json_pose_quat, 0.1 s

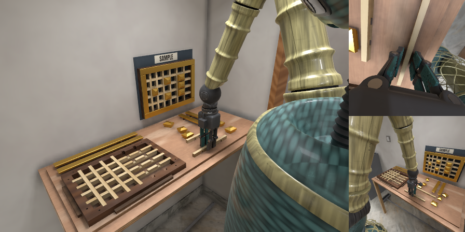R 452 -386 42, 0 1 -100, -97 23 0, 26. Camera 96 336 533, 55 -73 -41, -81 -59 -3
{"arm": {"position": [0.452, -0.386, 0.042], "rotation": [0.002, -0.621, 0.784, 0.003], "gripper": 0.026}}

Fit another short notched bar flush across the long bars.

{"arm": {"gripper": 0.000}}
